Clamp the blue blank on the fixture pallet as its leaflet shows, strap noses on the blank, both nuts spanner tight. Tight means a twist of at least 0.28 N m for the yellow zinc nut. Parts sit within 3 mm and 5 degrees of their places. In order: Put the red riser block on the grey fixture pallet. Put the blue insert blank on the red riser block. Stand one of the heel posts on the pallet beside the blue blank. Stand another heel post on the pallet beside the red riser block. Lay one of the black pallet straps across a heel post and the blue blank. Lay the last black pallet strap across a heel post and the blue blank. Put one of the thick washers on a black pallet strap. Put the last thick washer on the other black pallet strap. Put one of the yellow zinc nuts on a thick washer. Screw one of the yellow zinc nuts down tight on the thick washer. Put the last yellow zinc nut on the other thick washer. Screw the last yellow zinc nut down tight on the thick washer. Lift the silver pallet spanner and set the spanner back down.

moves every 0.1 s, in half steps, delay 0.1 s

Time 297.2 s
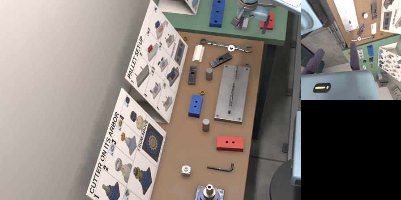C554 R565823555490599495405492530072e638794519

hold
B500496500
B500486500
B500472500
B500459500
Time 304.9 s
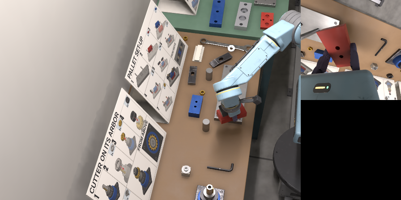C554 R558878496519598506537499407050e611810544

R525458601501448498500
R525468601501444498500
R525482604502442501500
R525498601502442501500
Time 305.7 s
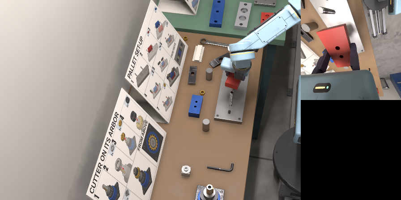C554 R568875538508598518593499464050e634797560

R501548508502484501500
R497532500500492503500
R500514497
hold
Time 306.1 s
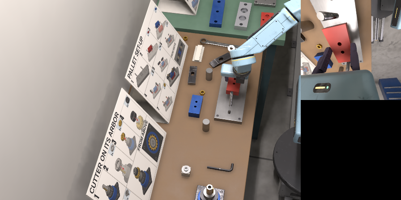C554 R568886541504598519598500478049e632798561

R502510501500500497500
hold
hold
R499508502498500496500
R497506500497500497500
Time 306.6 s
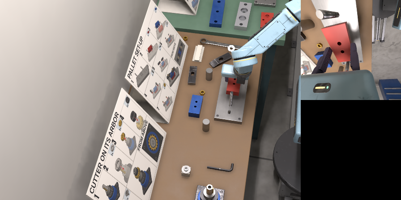C554 R568886541503598520598502479050e632798561

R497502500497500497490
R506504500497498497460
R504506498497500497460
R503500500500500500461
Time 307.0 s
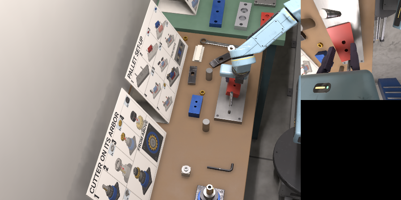C554 R566886542502598518598501480039e632798562

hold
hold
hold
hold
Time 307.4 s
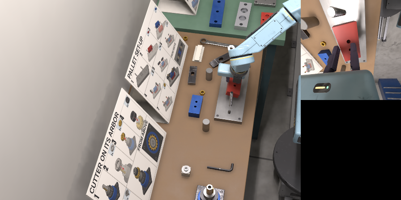C554 R564886542499598519598504481028e631798562

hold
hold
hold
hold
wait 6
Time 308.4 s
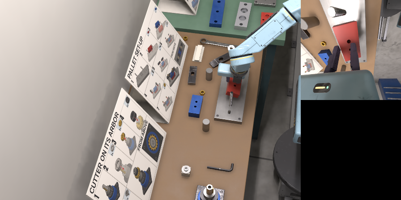C554 R564886542499598519598505481027e631798562

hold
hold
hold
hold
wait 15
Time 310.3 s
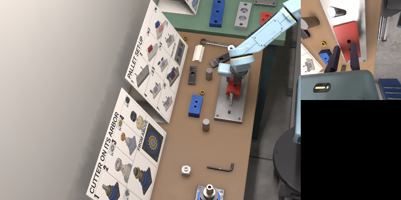C554 R564886542499598519598505481027e632798562

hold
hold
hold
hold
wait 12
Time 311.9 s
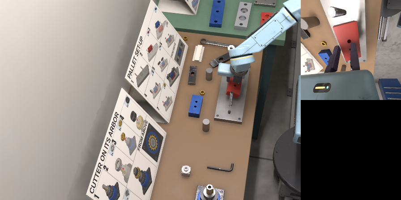C554 R564886542499598519598505481026e632798562

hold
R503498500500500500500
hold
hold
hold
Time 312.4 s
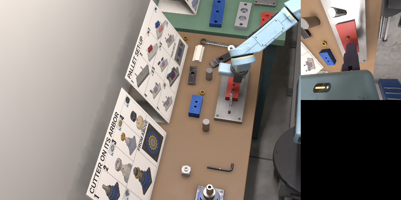C554 R564885542498598519598506481000e632798562

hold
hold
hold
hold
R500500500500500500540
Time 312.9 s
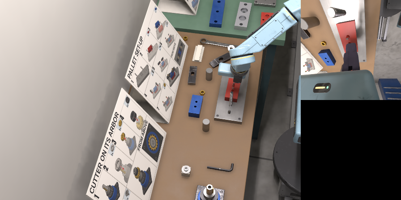C554 R564885542499598519598505481000e632798562

R500500500500500500540
R500500500500500500540
R500500500500500500540
R500500500500500500540
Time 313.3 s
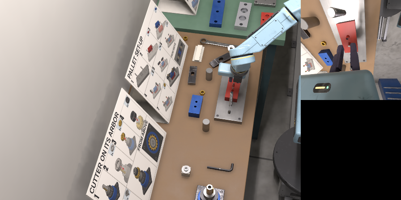C554 R564885542499598519598505481025e632798562

R500500500500500500534
hold
hold
hold
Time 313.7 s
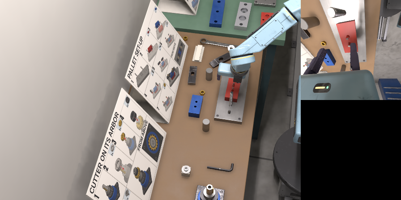C554 R564885542499598519598505481066e632798562

hold
R513500497500500497500
R530502492501502490500
R539502491500504487500
R532502493501502490500
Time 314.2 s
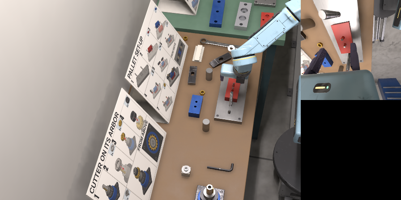C554 R568886541504598519598500480066e632798561

R521500497502502494500
R510500498
hold
hold
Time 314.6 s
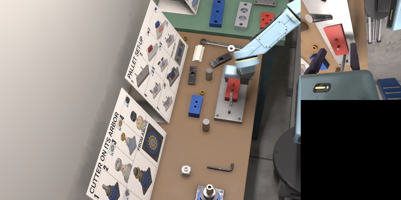C554 R572886541507598520598497478066e634797561

hold
R486494498500500500488
R470488493
R443492484499500502500
R422502474
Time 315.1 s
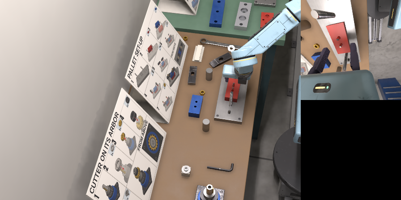C554 R569884540507598520598497478054e632798561

R411510470500500503500
R406516466
R409520465
R412524465500500503500
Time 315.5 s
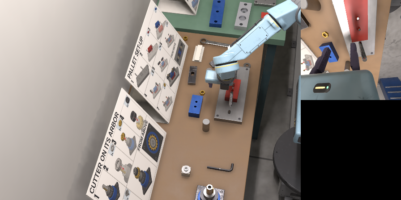C554 R550886533506598519598498478054e614806559

R422524469
R437524473
R456522481
R473518488
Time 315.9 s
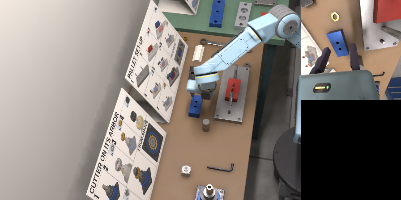C554 R533891527505598519598499478054e599817554

R490510497
hold
hold
hold
